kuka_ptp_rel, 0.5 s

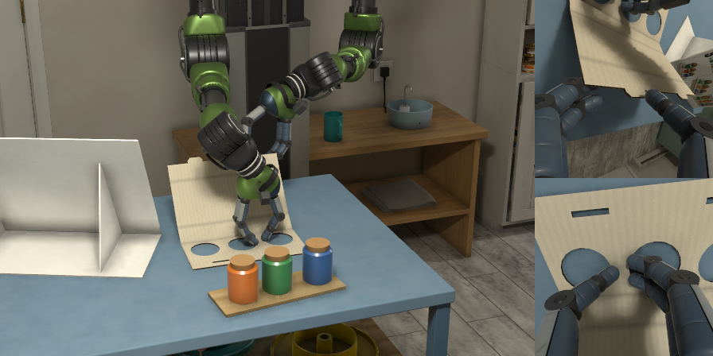R joints 10 26 59 39 -91 80, 609 -243 18, 0 0 -100, -3 -100 0, 8, tips 0 -14 146, 12 12 148, -12 12 147. L joints -38 0 100 55 -42 114, 451 -192 143, 27 -53 -80, 12 -81 57, 47, tips 0 32 146, 12 -33 147, -12 -31 147. Torso joints 751. Base. Camera 2184 -733 807, -88 29 -37, 31 95 -1

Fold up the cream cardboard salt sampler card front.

R: GRIP(0.0)
L: PTP_REL {A1 -0.87, A2 -1.78, A3 -0.68, A4 2.26, A5 0.94, A6 -1.20}
L: GRIP(44.7)
L: SET_index({index_x 0.0, index_y 1.0, index_z 0.0})
